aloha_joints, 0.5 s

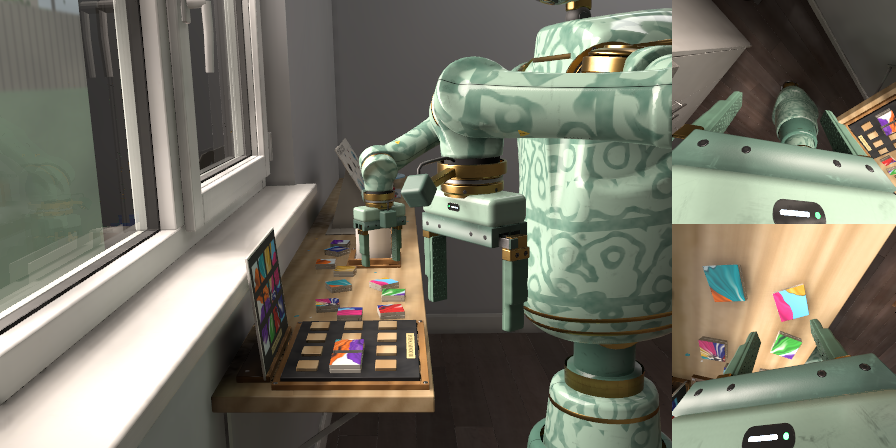R joints 71 75 -92 108 -127 80 69, 382 -406 77, 0 0 -100, -83 -56 0, 70. L joints 102 107 -95 135 -127 112 -153, 258 436 240, 0 0 -100, 57 -82 0, 110. Torso joints 369. Base. Camera 329 1181 480, 9 -98 -20, -100 -9 -4
[1.782, 1.869, -1.665, 2.363, -2.219, 1.959, -2.677, 1.00, 1.240, 1.314, -1.613, 1.880, -2.222, 1.389, 1.200, 0.64, 0.369, 0.000, 0.000, 0.000]

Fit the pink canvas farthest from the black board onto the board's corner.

[1.781, 1.868, -1.667, 2.362, -2.220, 1.958, -2.677, 1.00, 1.221, 1.314, -1.680, 1.785, -2.178, 1.257, 1.128, 0.64, 0.369, 0.000, 0.000, 0.000]
